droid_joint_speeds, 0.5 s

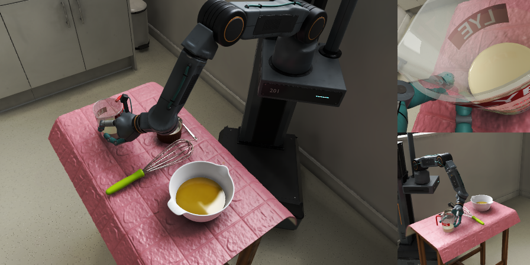R joints 43 69 79 -113 55 -80, 440 -601 46, -17 -83 -53, -37 55 -75, 77, tips 0 -19 147, 92 53 132, -12 7 147. Torso joints 516. Camera 1140 -213 829, -69 -8 -72, -16 99 4

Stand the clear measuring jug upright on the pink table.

[0.00, 0.00, 0.00, 0.00, 0.00, 0.00, 0.64, 0.000, 0.000, 0.000, -0.039, -0.022, 0.027, 0.000, 0.000, 0.000, 0.000]
